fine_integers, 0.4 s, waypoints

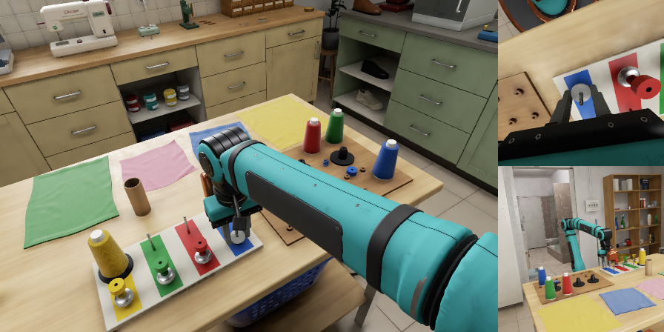R 411 -51 39, 0 0 -100, 34 94 0, 35. Camera 68 211 579, 58 -53 -63, -71 -71 -6
41076,-5118,3895,5451,30934,5,3450

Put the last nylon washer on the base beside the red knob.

41065,-5095,3366,5450,30936,3,2614
